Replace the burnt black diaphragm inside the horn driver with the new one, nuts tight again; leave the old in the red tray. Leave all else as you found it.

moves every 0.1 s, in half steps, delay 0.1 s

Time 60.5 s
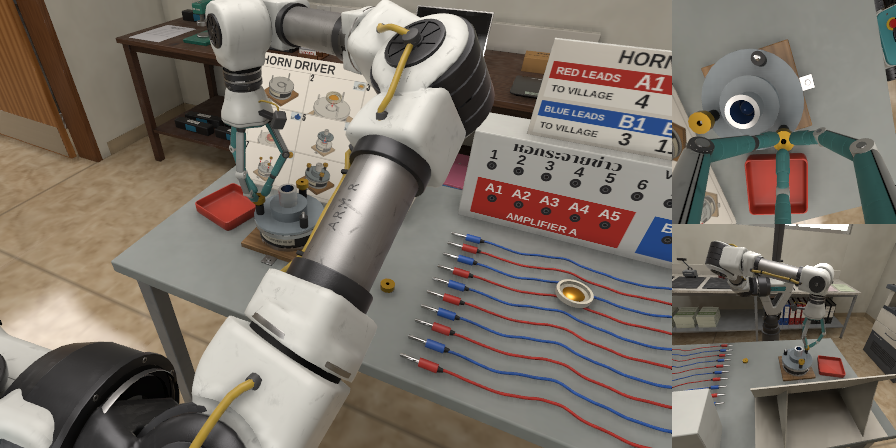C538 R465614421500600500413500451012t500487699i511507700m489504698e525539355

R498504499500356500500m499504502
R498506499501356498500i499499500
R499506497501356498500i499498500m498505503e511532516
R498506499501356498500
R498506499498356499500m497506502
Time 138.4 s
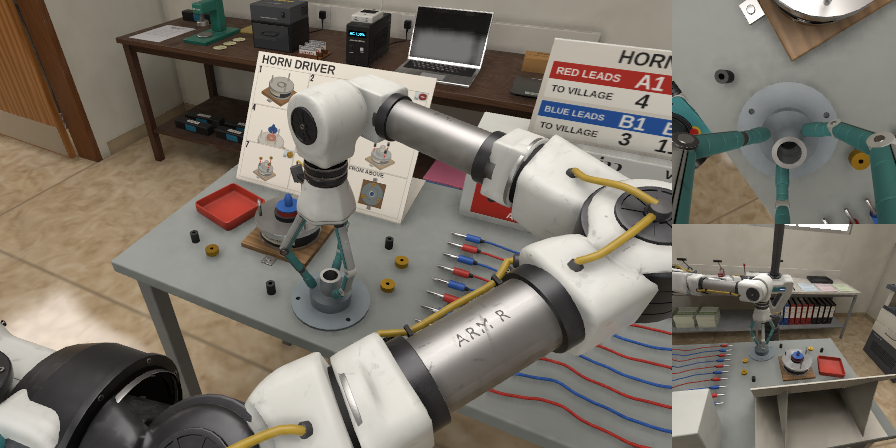C538 R499630378500600500600500508044t500473699i527514700m475513699e566561320

R498486499
R497470498t500499501m500501500
R497442498500498500500
R497418498500494500500
R493400512500486500500e486464504
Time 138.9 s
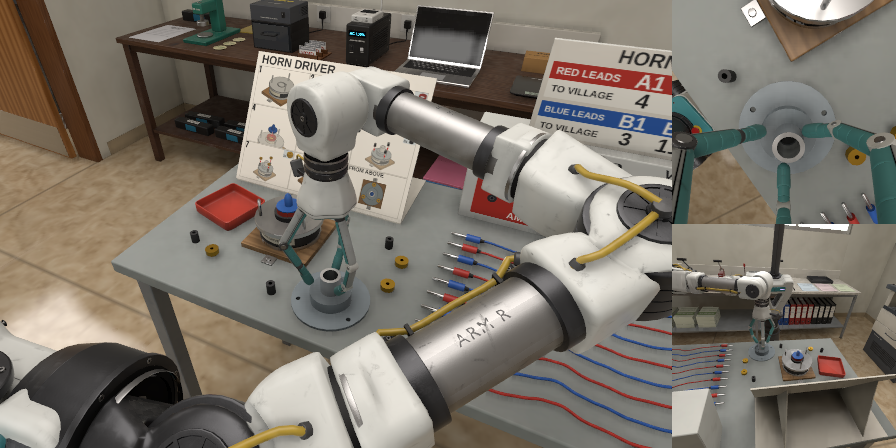C538 R499623378500600500600500509046t500471700i526515699m474515699e565559319

R483394529500478500500e473454521
R470406559500474500500e459456550
R457428584500472500500
R451454603500470500500
R447474613501470498500
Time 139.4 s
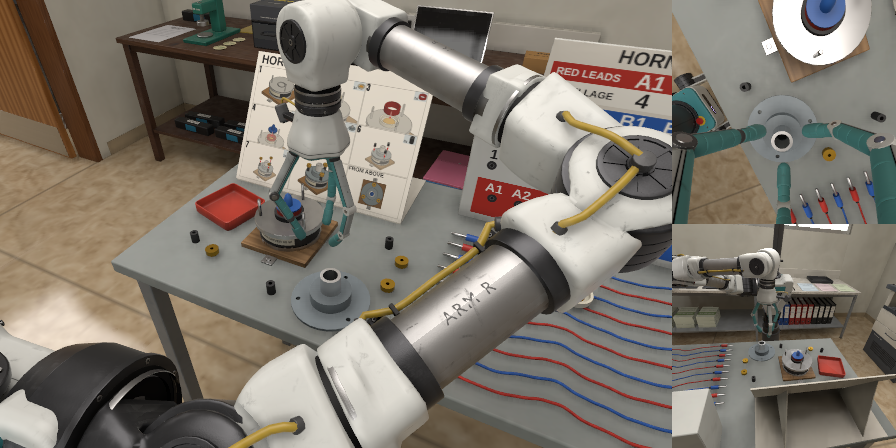C538 R494606389499600500597501525046t500471700i526515699m474515699e556550331

R446486615501470498500
R445494614501470498500
R447508610503470499500e430506579
R450528605503472499500e431510573
R462548580503474499500e453524556
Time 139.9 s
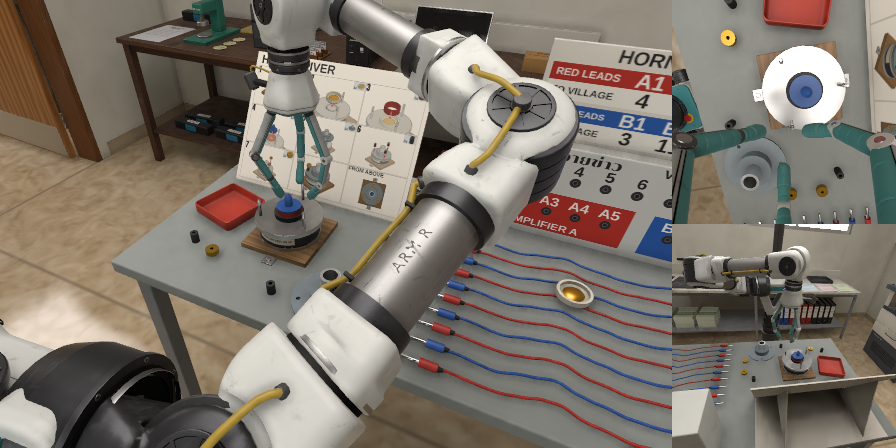C538 R483604413500600499589500546046t500471700i526515699m474515699e539550350

R474564548502478501500e478534538
R488566521502486501500
R497558505
R498540499503498499500
hold
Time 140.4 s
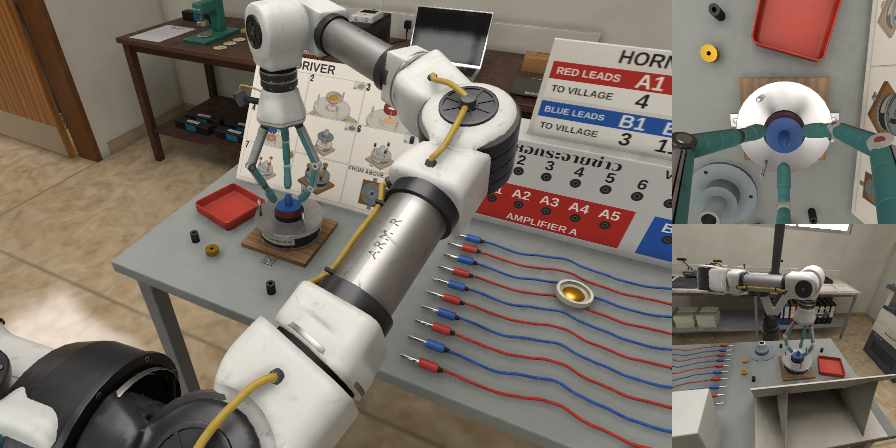C538 R479618422500600499582500557046t500471700i526515699m474515699e537555355

hold
hold
R497498498t500501500
Rt500507500i495498500m505497500
Rt500512500i490495500m510494500
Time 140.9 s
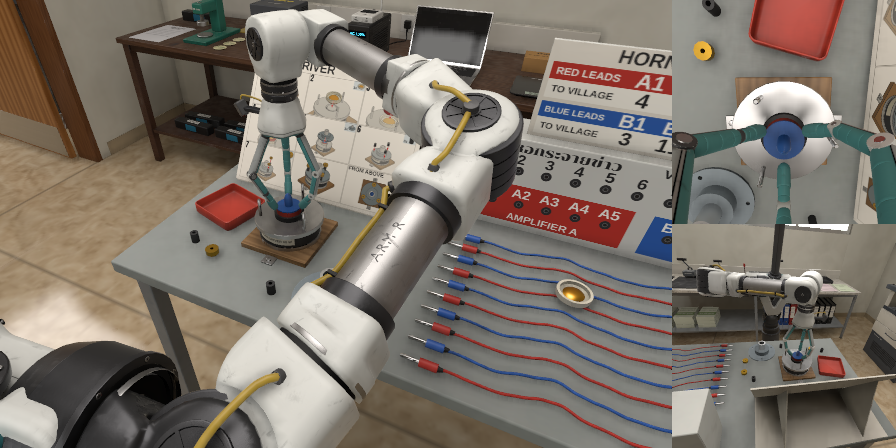C538 R479619422500600500582500557045t500472700i526514699m475514699e537556355

Rt500513500i490494500m510494500
Rt500512500i490494500m510494500
Rt500506500i492495500m504498500
Rt500503500i496498500m504498500
Rt500503499i499500499m502499499
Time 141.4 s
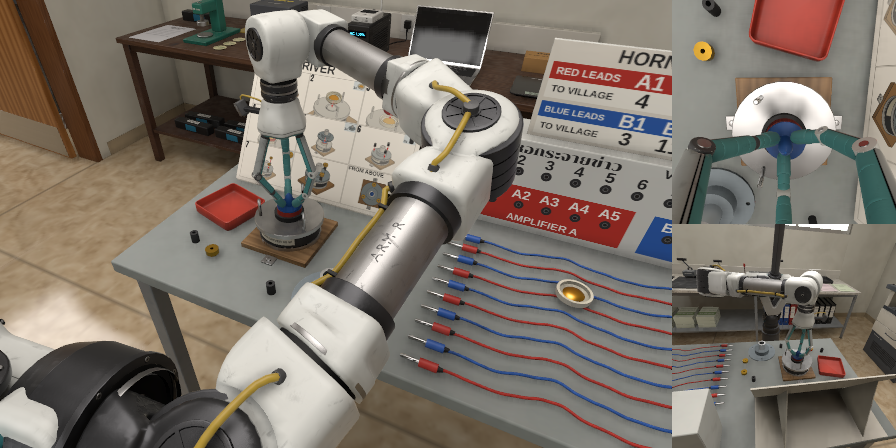C538 R479619422500600500582500557014t500488700i512507700m487507700e537556355

Rt500507497i495497497m508496497
Rt500510497i490494496m511494496
Rt500507498i492495497m509495497
R498486499i492495497
R498466499t500505498
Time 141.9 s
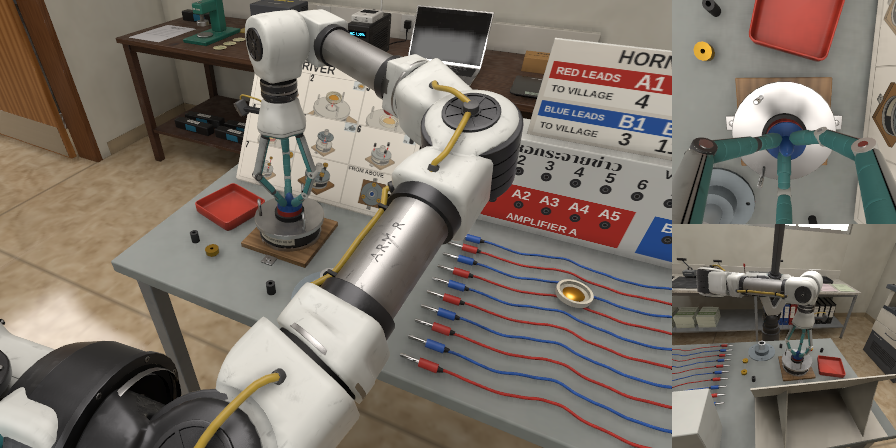C538 R479619422500600500582500557011t500491699i512507699m489507699e537556355

R495438497
R492412493
R474416473
R448440442
R427480415e500478488
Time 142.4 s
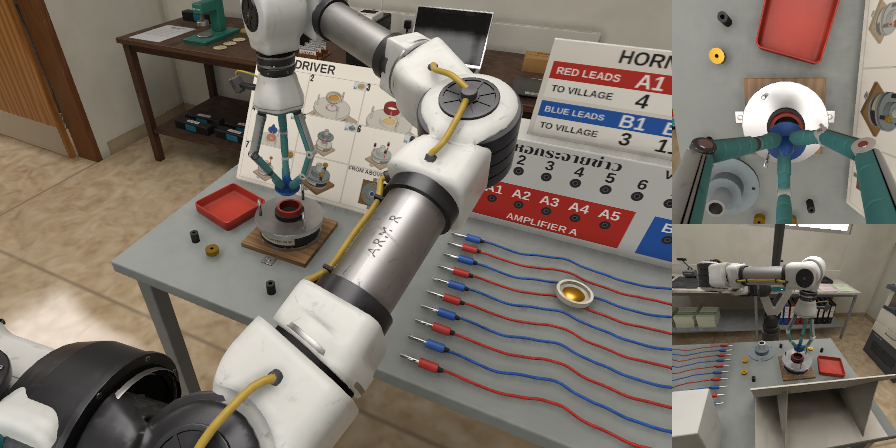C538 R477605420500600500582500557012t500490699i512507699m489507699e535549354

R417508405
R419536406
R423560413
R436584427
R450602443e504536516
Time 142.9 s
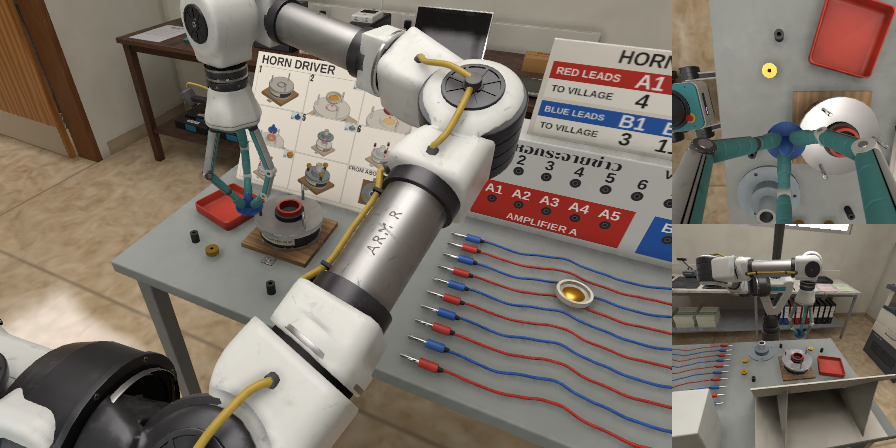C538 R461611401501600501582499557012t500490699i512507699m489507699e535549354

R467606462e507540516
R479602476t500506498i491496497
R488584488
R494566494
R497544498
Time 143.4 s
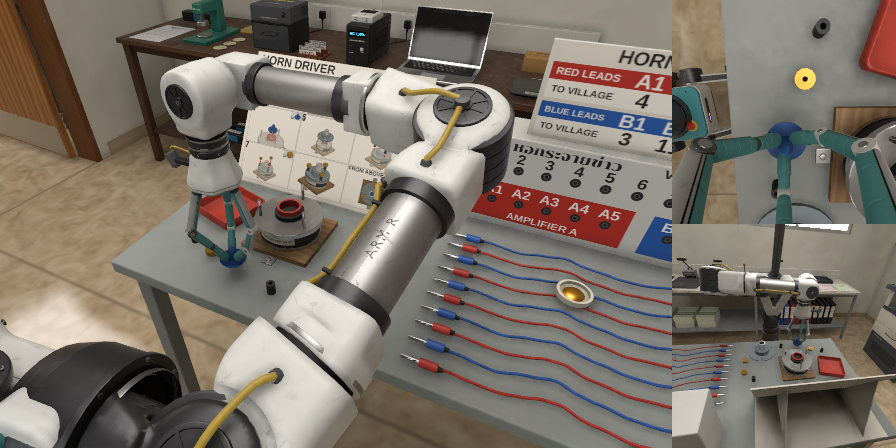C538 R455632394500600500582500557012t500491699i512507699m488507699e536557357

R498522499
hold
hold
Rt500504499i494497498m507496498
Rt500501500i498499500m502499500
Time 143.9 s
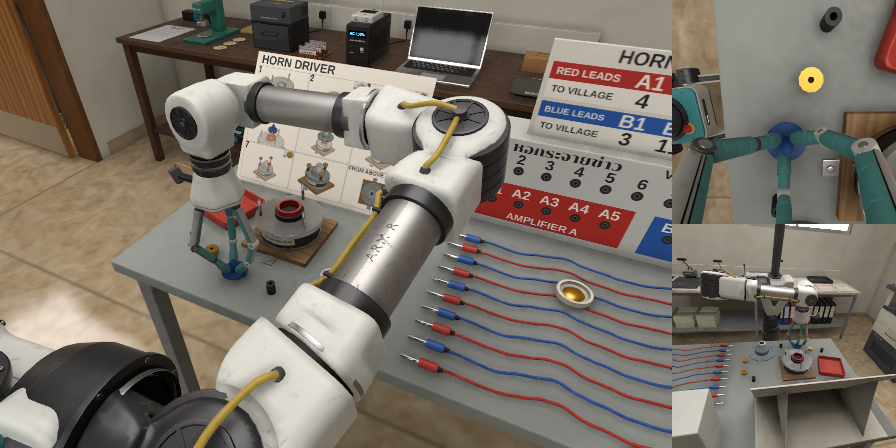C538 R455636394500600500582500557014t500489699i513508699m487507700e536559357

Rt500499500i501500500m499500500
Rt500499500i501501500m499501500
Rt500498500i502501500m498501500
Rt500497500i502501500m498501500
Rt500492500i505503500m495503500
Rt500487500i510506500m488507500
Rt500484500i514508500m486508500
Rt500485500i514508500m487508500
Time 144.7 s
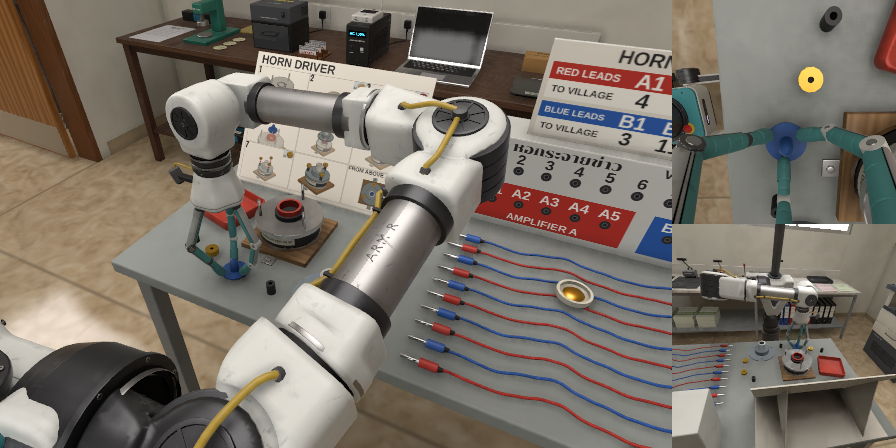C538 R455637394500600500582500557047t500472699i526516699m474515700e536559357

Ri508504500m493504500
Ri502501500m498501500
R497494498
R497480498t500499500
R498458499
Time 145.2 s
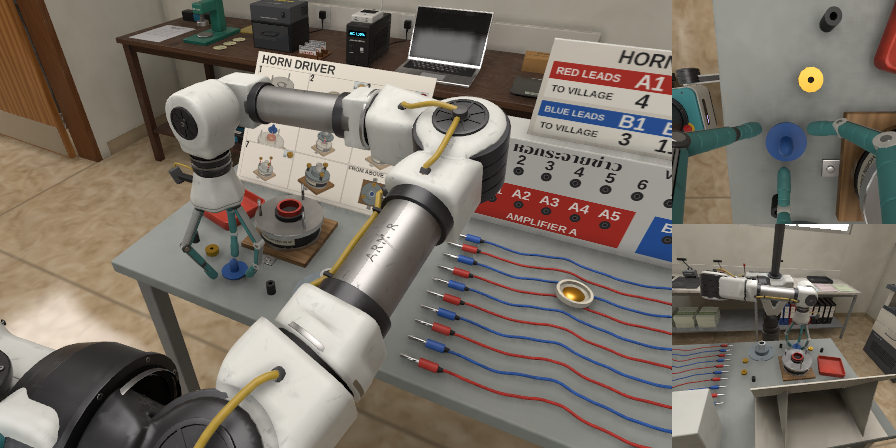C538 R455636394500600500582500557058t500465699i531518699m470518700e536558357

R498430499
R502410501e497464485
R505392508e496452479
R515386518
R530390536
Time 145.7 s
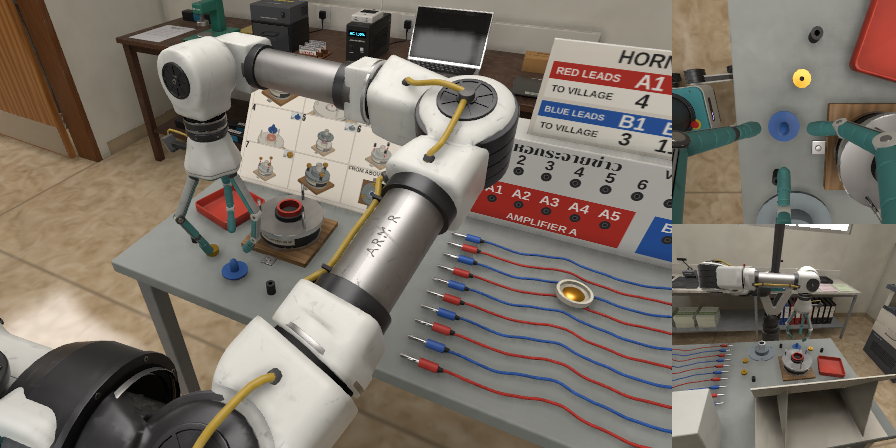C538 R457617396500600500582500557058t500464699i531518699m470518700e535550354

R545406554
R560428572
R570450583
R577474590
R575500589e498514511
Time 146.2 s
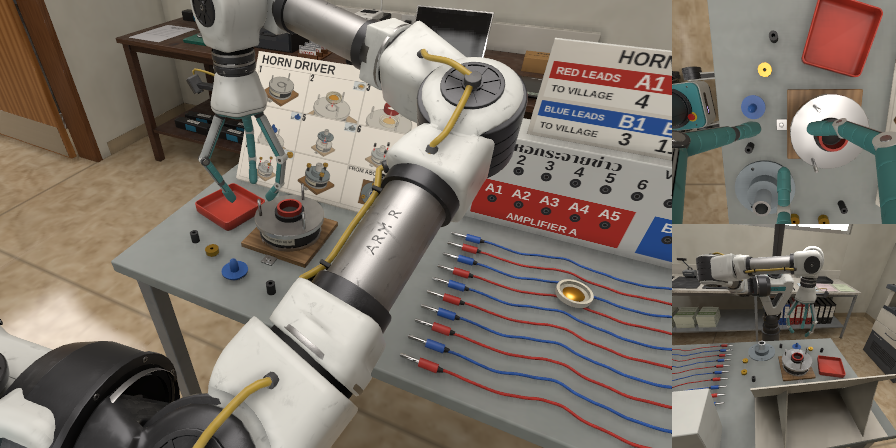C538 R470602411500600500582500557058t500464699i531518699m470518700e535548353

R561536573
R545568554
R524584530
R511582513
R501568503
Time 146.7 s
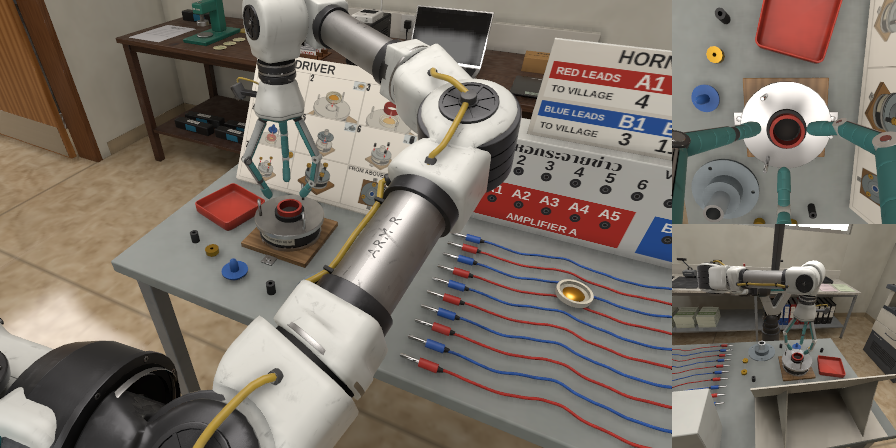C538 R479615422500600500582500557058t500464699i531518699m470518700e537555355

R498552496
R497528498
hold
hold
R498498499
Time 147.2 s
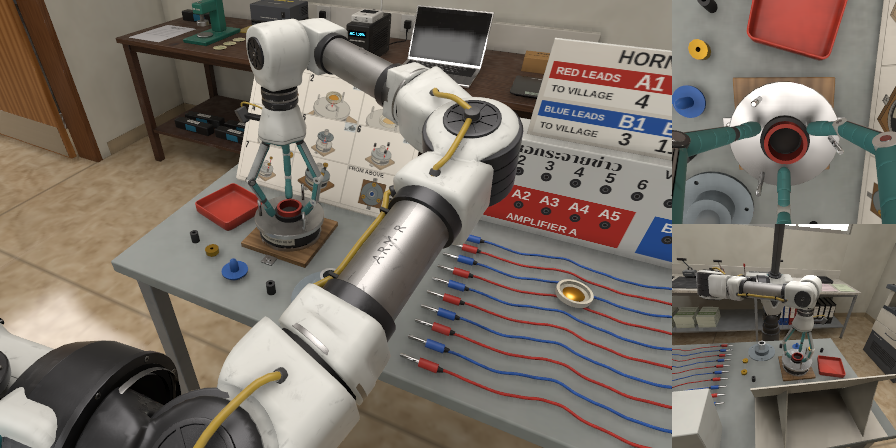C538 R479622422500600500582500557058t500464699i531518699m470517700e538558355

Rt500506500i495497500m504497500
Rt500510500i492495500
Rt500505500i496498500m505498500
Rt500504500i496498500m505498500
Rt500502500i499499500m502499500
Rt500506498i493496498m506496498
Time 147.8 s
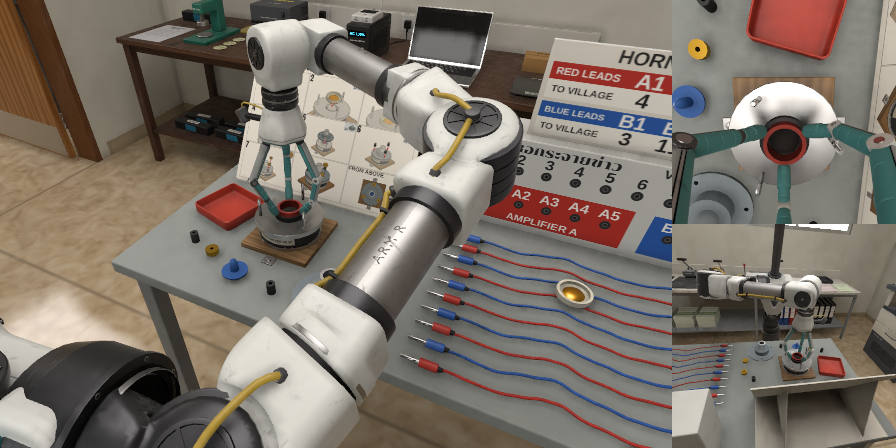C538 R479622422500600500582500557046t500472700i525515700m474515700e538558355

Rt500508498i490494497m508495497
Rt500507498
Rm508495498
Ri491495498
R497496498
R497492498
R497486498
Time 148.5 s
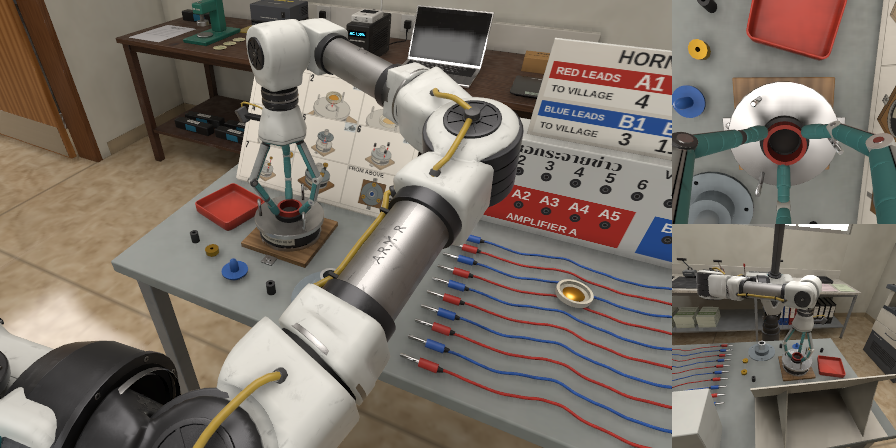C538 R479622422500600500582500557044t500473699i524514699m474514699e538558355

R498480499
R498480499
hold
hold
hold
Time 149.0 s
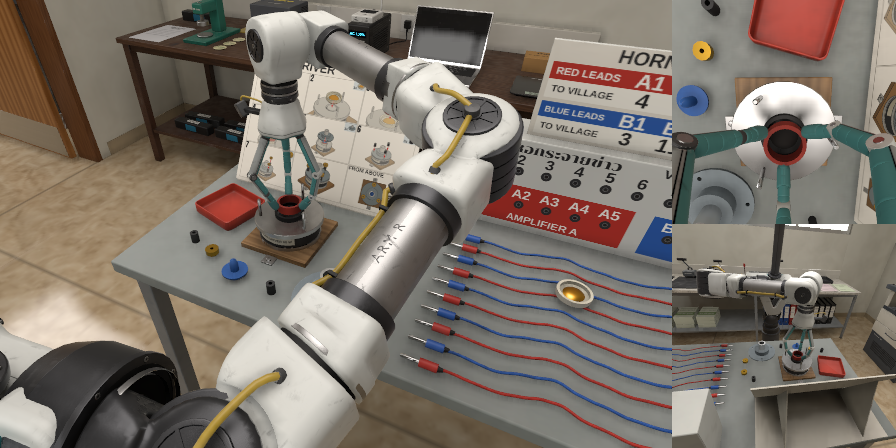C538 R479619422500600500582500557044t500473699i524514699m474514699e538557355

R497494498
R499478497
R506460494500502500500
R524446484e513476478
R547446472500504500500
R568462459500504500500
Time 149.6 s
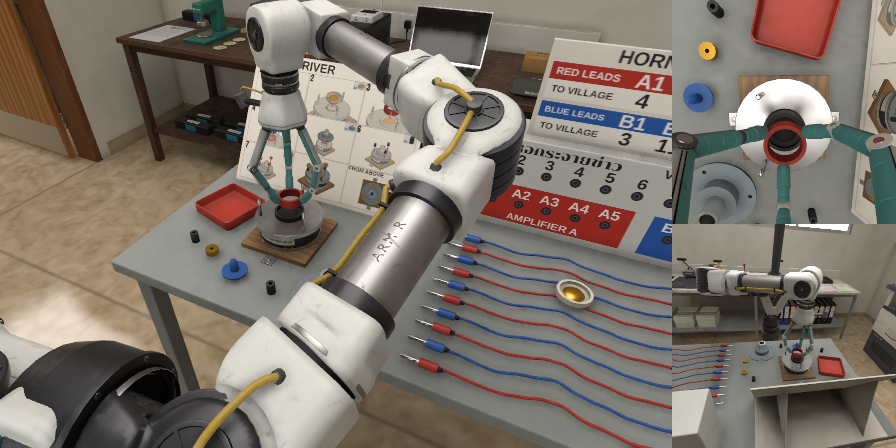C538 R482613421500600500583500556044t500473699i524514699m474514699e539553352

R579482453500504500500
R582500451498504499500
R581512453498504499500t500506499m509496498
R579526453498504499500
R576540457500504500500e557530438
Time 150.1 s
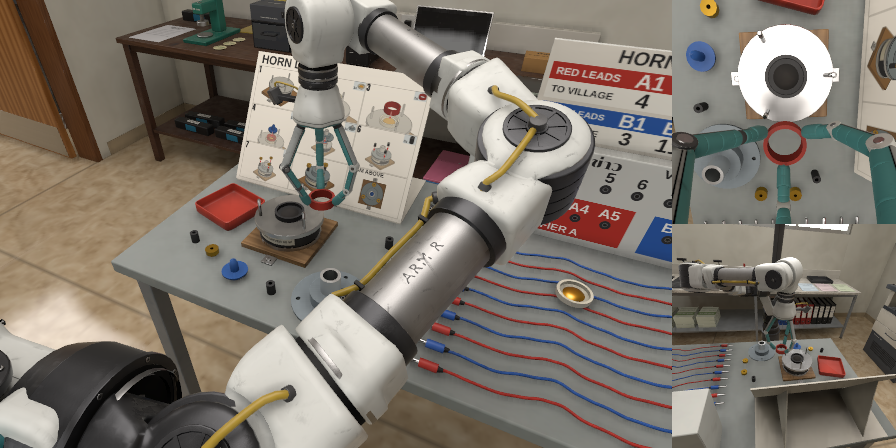C538 R499611411500600500585500553044t500473699i524514699m474515699e552556339

R570564460500504500500
R561584464498506499500
R541596473
R526592483498504499500
R510576492
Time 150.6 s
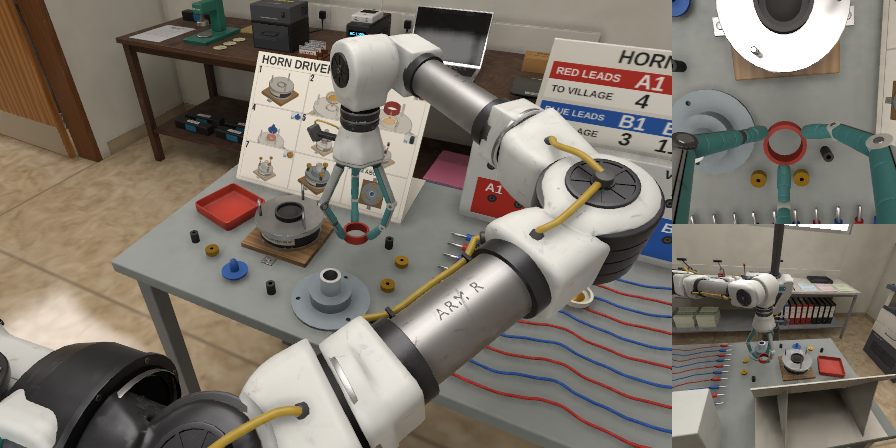C538 R513629404500600500586500550044t500473699i524514699m474515699e562565330

R503558495500502500500
R497534498
hold
hold
hold
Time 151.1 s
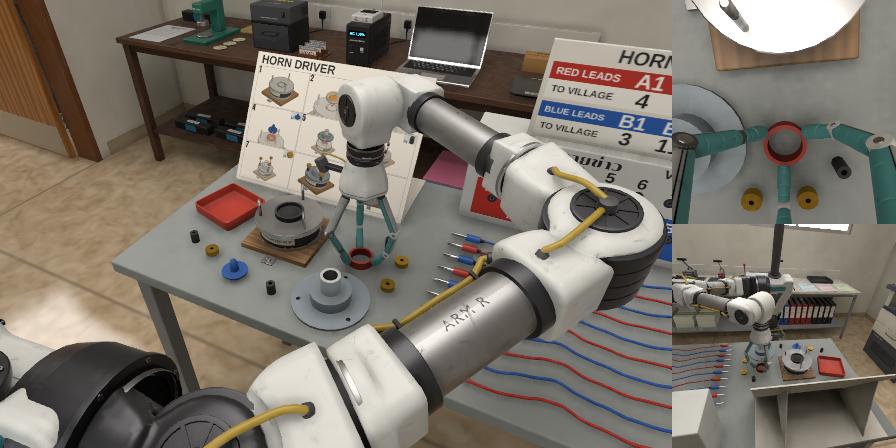C538 R514637403500600499587500550044t500473699i524514699m474515699e563568329

hold
R498498499t500503499i496497499m504498499
Rt500501500i500500501m501500500
Rt500499500i501501500m499500500
Rt500498500i501501500m499501500
Rt500497500i502501499m498501500
Rt500497500i502501500m498501500
Rt500491500i507504500m493504500
Rt500491500i507504500
Rt500493500
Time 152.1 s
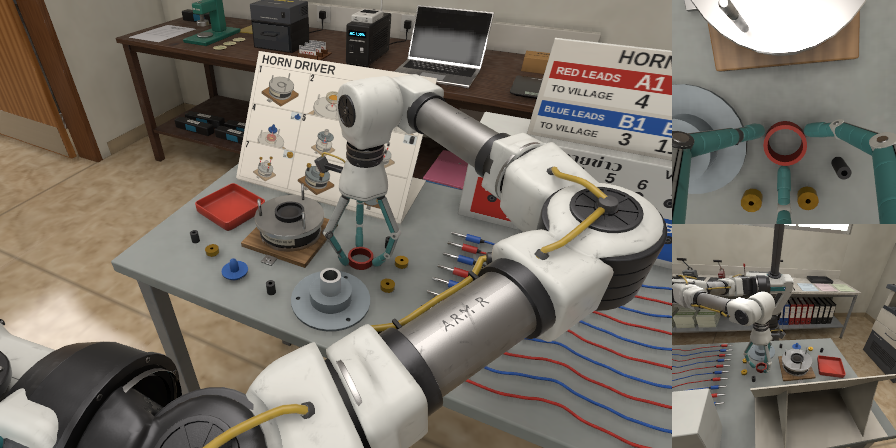C538 R514637403500600499587500550059t500465699i531518699m469518699e563568329

hold
R498488499
R498470499e499488497
R496442500e495472497
R492416502501498498500
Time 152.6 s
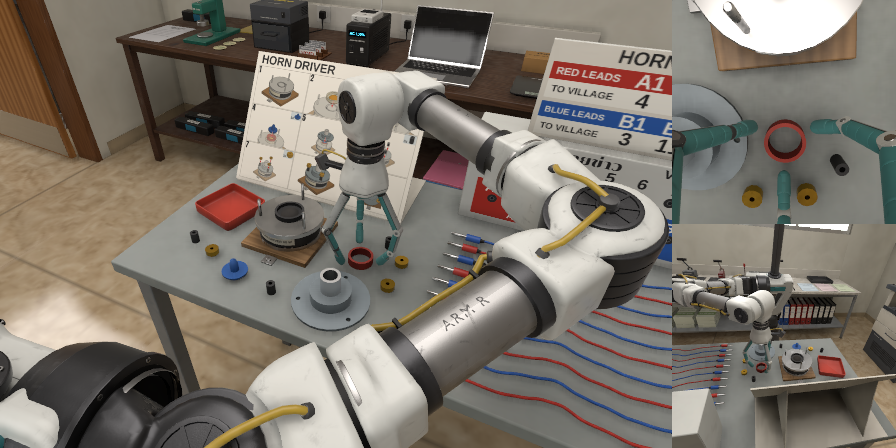C538 R514634403500600499587500550066t500460699i534520699m466520699e562566329

R483396506501496498500
R470384512
R455386522500496500500
R434394533500496500500
R417412542500494500500e437454563
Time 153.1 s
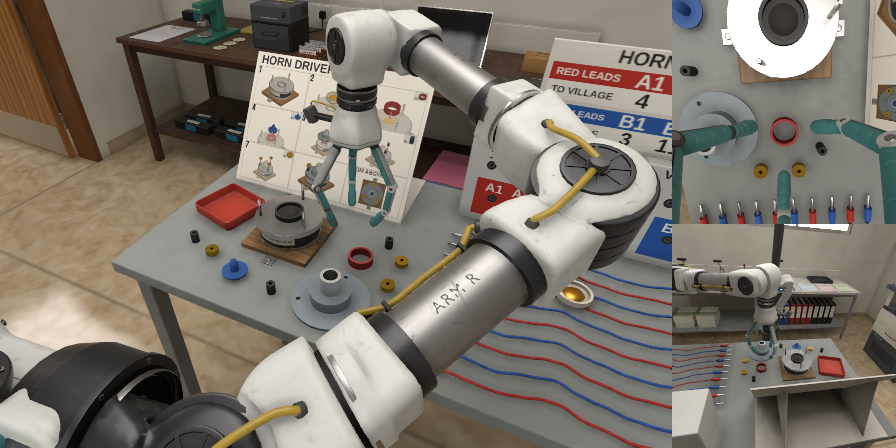C538 R507611407500600500586500552066t500460699i534520699m466520699e556556335

R401434551e426458570
R392462557500496500500e420468576
R387486559500496500500
R398522551500494500500
R423562540
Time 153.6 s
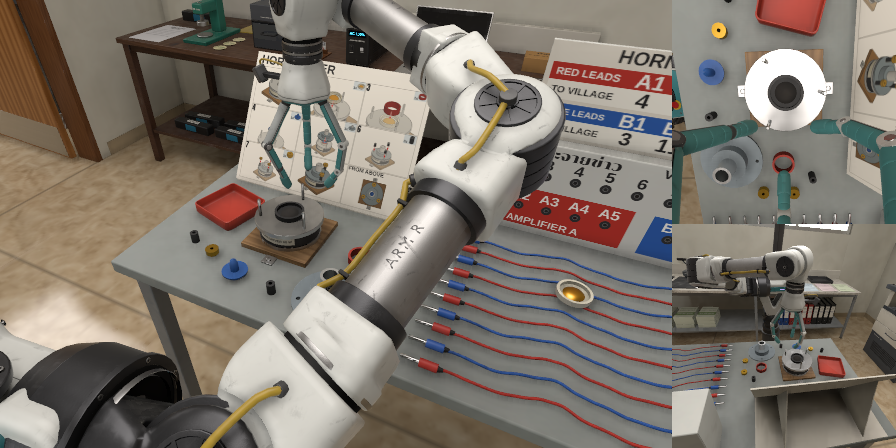C538 R485603419500600499584500555066t500460699i534520699m466520699e539549351

R453588525502496501500
R478596510
R492584502
R497566498
R497544498
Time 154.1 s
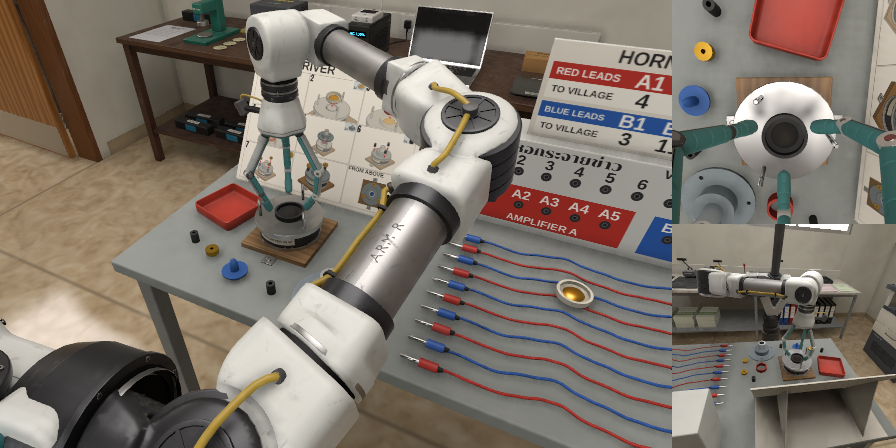C538 R479623422500600500583500556066t500460699i534520699m466520699e538558356

R497524498
hold
hold
hold
Rt500502500i498499500m502499500
Rt500508500i493496500m507496500
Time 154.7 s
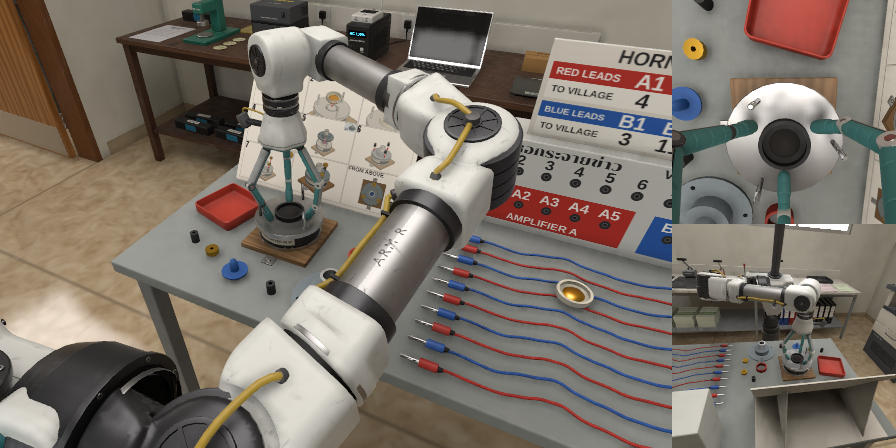C538 R479625422500600500583500556066t500461699i534520699m466520699e538559356

Rt500502500i498499500m503498500
Rt500506499i492495499m508495499
Rt500510498i487492497m513492497
Rt500511498i486492497m515492497
hold
Ri487493497
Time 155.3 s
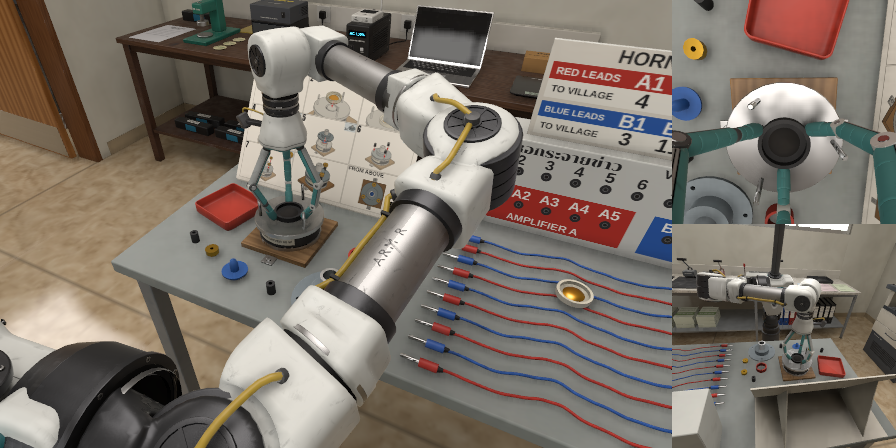C538 R479625422500600500583500556053t500468699i529516699m472516699e538559356

R498494499
R498476499e497488498
R496454500
R489424503
R478410510
R461420523
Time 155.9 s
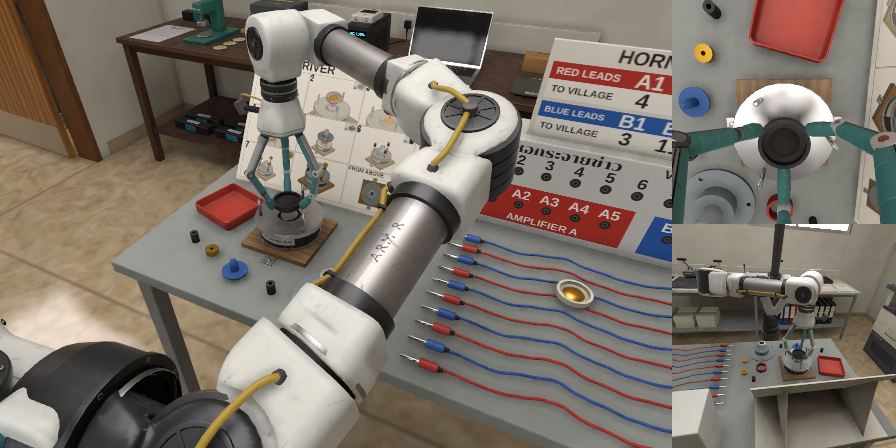C538 R478615423500600500583500556053t500468699i529516699m472516699e536554356

R445444535
R433470542
R429488546
R429498546501500498500
R430504544
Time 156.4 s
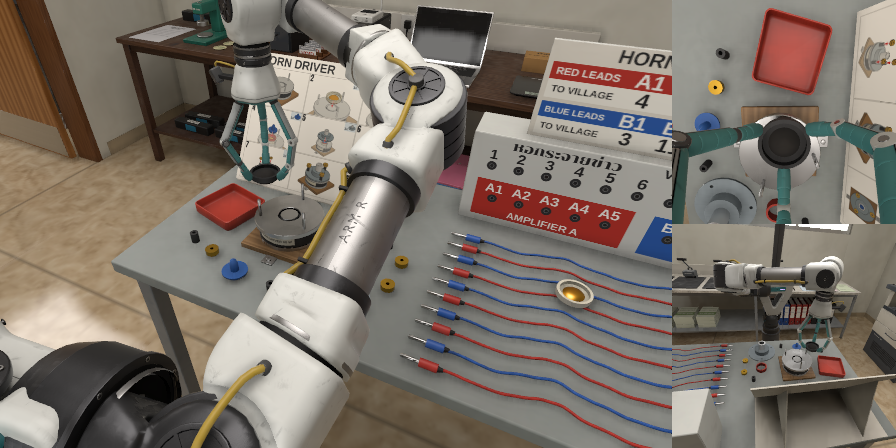C538 R465608432500600499583501556053t500468699i529516699m472516699e521551364

R432510544
R433518542i486494497
R433530542
R436544541e430524533
R442564535
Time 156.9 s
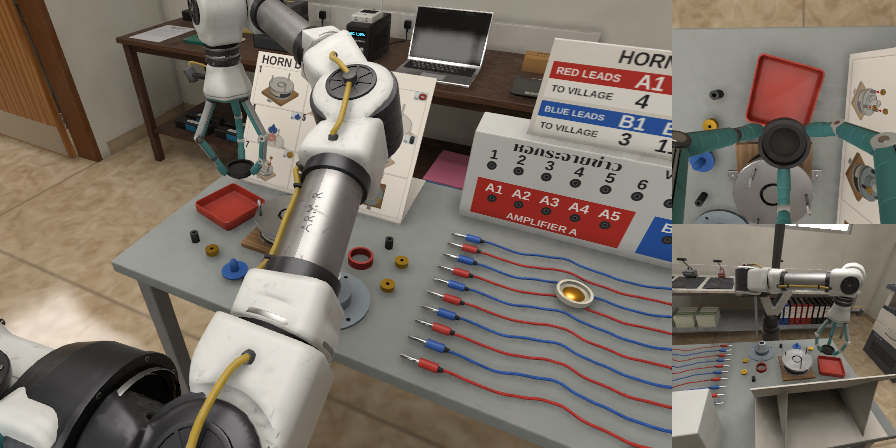C538 R451613442500600499583500556053t500468699i528517699m472516699e505555372

R452578530
R469582517
R483572509
R495544501
R498520499
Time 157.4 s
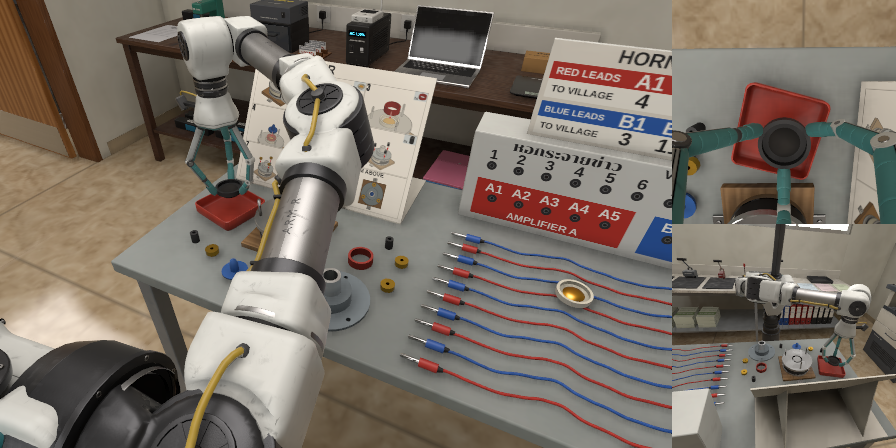C538 R445629446500600500583500556053t500468699i528517699m472516699e500562375

hold
hold
hold
R498504499
R498510499
R498516499
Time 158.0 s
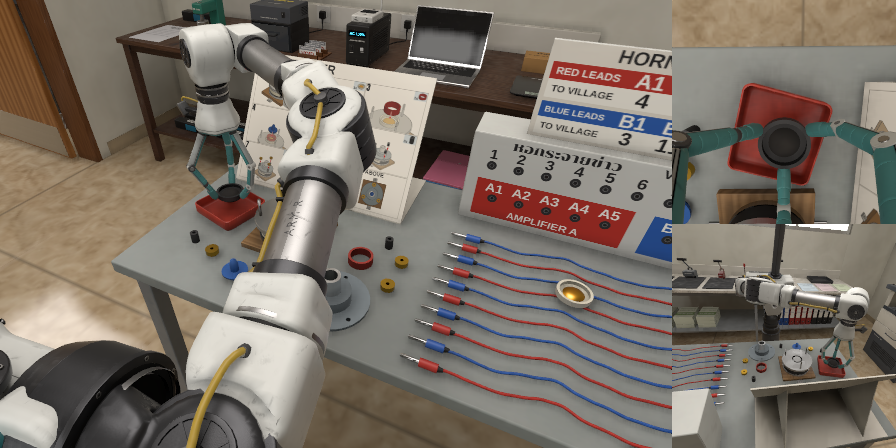C538 R445630446500600500583500556053t500468699i528517699m472516699e501563376

R498518499
R498518499
R497520498
R497520498
R497520498
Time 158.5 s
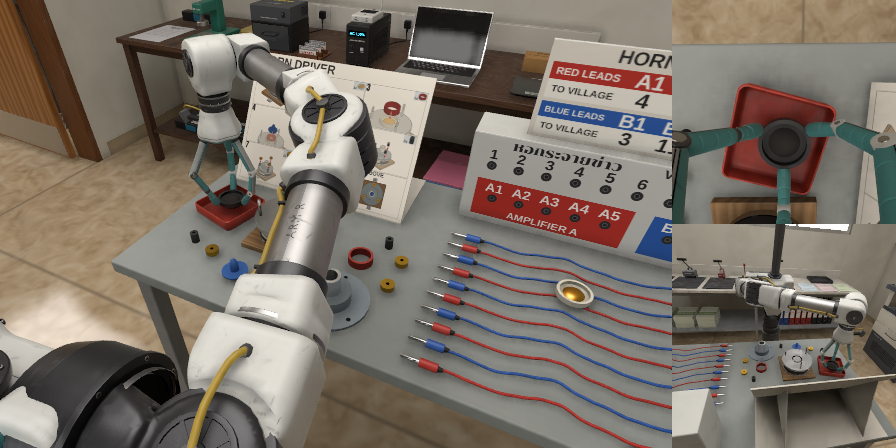C538 R445635446500600500583500556053t500468699i528517699m472516699e501565376

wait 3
R498500499t500506499i489495498m511495498
Rt500502499i496498499m504498499
Rt500499500i501500500m499500500
Rt500499500i501501500m499501500
Rt500498500i502501500m499501500
Rt500498500i502501500m498501500
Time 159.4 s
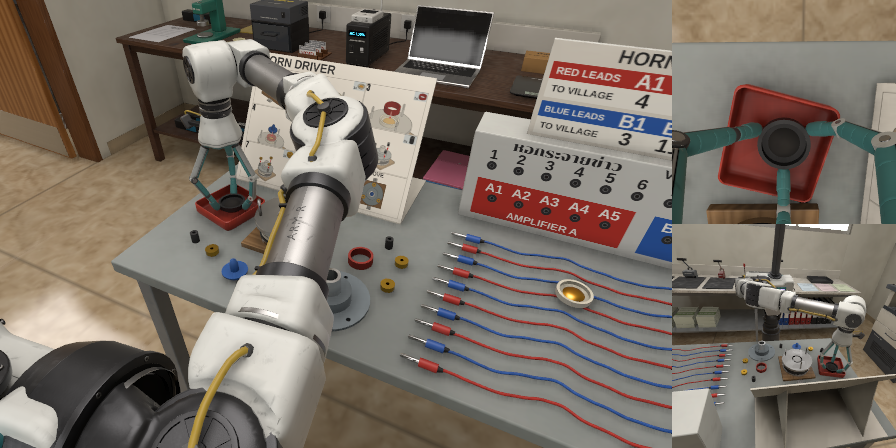C538 R445637446500600500583500556058t500465699i531518699m469517699e501566376

Rt500496500i504502500m496503500
hold
Rt500497500
Rt500498501
R498494499
R498478499
R499458497
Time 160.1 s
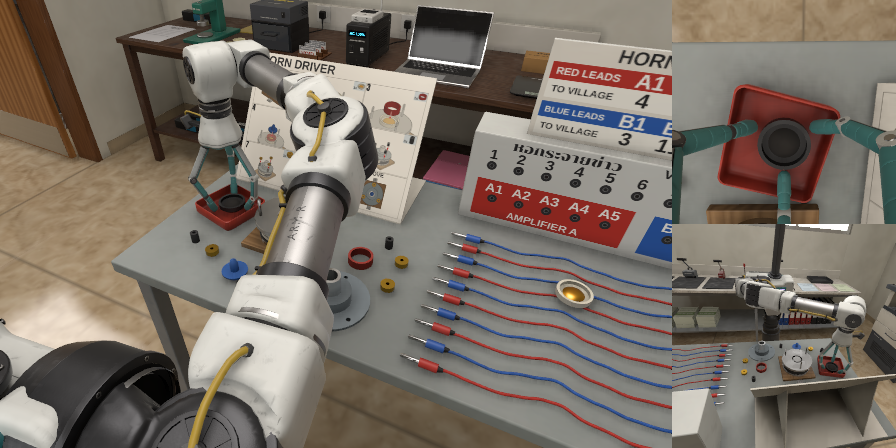C538 R445636446500600500583500556066t500460700i534519699m466520699e501566376

R499428497
R507406492
R536402482
R570414467
R603438456500498500500
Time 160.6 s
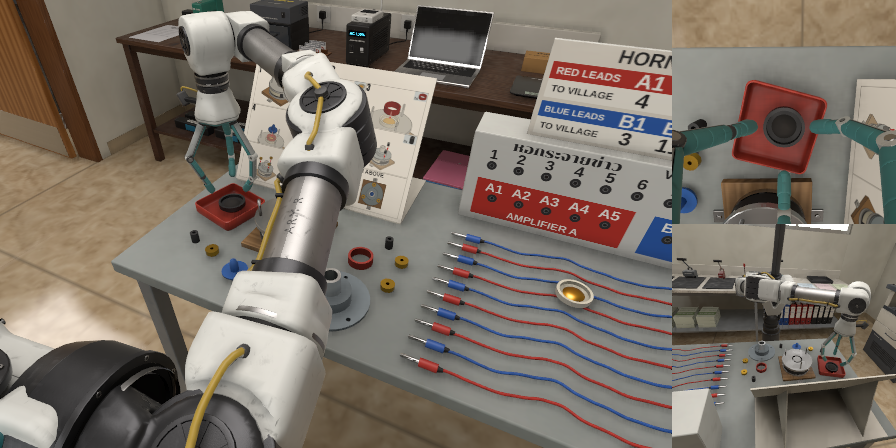C538 R448620445500600500583500556066t500460700i534519699m466520699e505557373

R618462449
R626482444e612490448
R627492445498498499500e609496441
R626496444
R626498444498498499500
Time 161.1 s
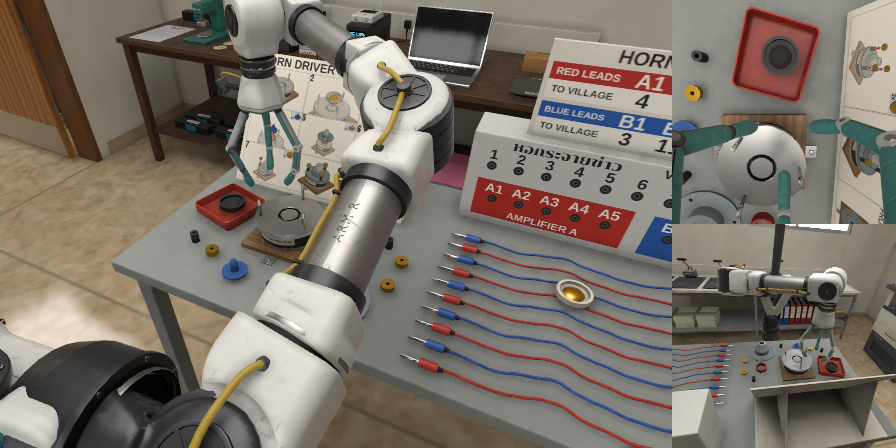C538 R475614434500600501582500558066t500460700i534519699m466520699e529554360

R626500444498498499500
R628498445
R626496444498498499500
R626496444498498499500e576512422
R626498444e571512419
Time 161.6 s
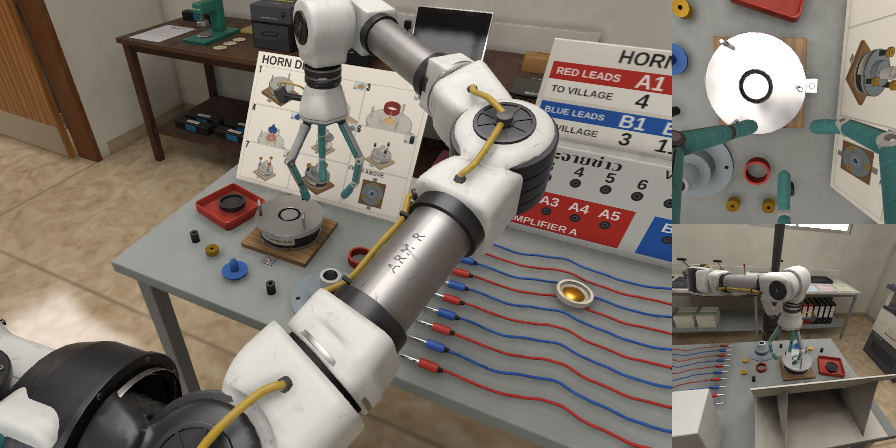C538 R503614422500600501581500559066t500460700i534519699m466520699e549557344

R626498444498498499500e565516422
R627498445e559520423
R626498447498498499500e553522427
R627496445500498500500e548520426
R626496444e544522426
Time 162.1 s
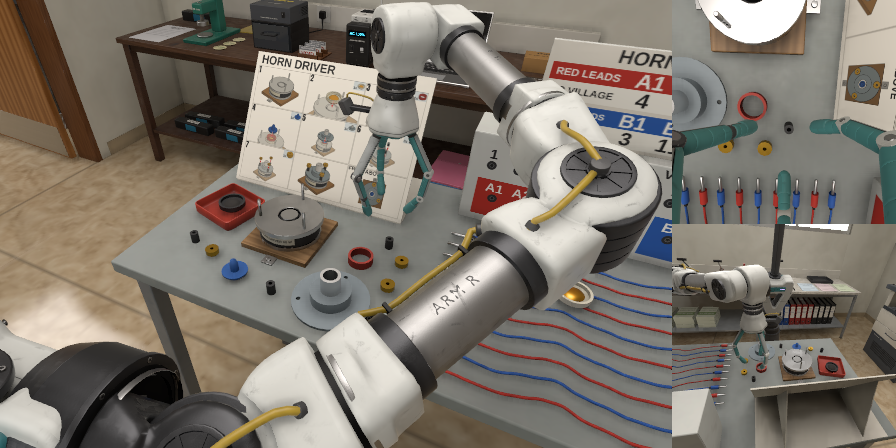C538 R531614411500600500580500560066t500460700i534519699m466520699e562560327

R626498444500498500500e538518427
R626498444
R626496444499498497500
R627496445499498497500
R626498447
